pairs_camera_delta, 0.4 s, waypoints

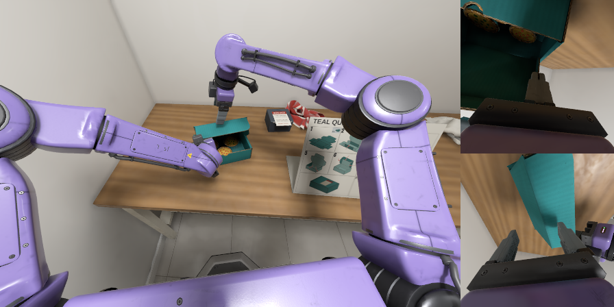R -42 -155 568, -22 46 86, 13 89 -44, 80. L -125 -46 608, -27 -31 91, -93 31 -17, 2. Base. Camera 583, 0 -63 -78

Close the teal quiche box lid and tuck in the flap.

R: position x=-20 y=+17 z=+25 rotation rx=-1.4 ry=-1.1 rz=-7.8 | L: position x=+0 y=+0 z=+0 rotation rx=+0.6 ry=-0.2 rz=+0.0 grip=-2 | base forward=+0 left=+0 turn_left=+0.0
